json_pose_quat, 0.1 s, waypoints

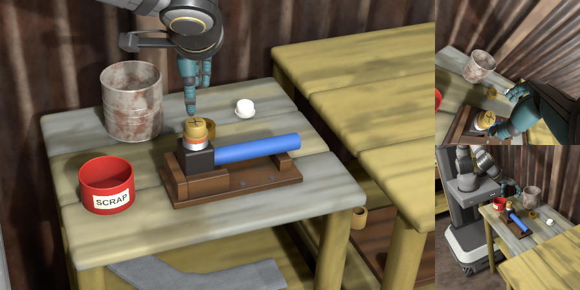R 471 65 163, 0 0 -100, 46 89 0, 62, tips 12 2 104, 17 77 105, 3 76 105. Base. Camera 214 -709 666, 29 76 -59, 94 -35 1
{"arm": {"position": [0.471, 0.065, 0.163], "rotation": [0.001, 0.239, 0.971, 0.001], "gripper": 0.062, "thumb": [0.012, 0.002, 0.104], "index": [0.017, 0.077, 0.105], "middle": [0.003, 0.076, 0.105]}, "base": [0.000, 0.000, 0.000]}

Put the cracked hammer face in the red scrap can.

{"arm": {"position": [0.470, 0.060, 0.160], "rotation": [0.000, 0.239, 0.971, -0.001], "thumb": [0.013, 0.000, 0.104]}}
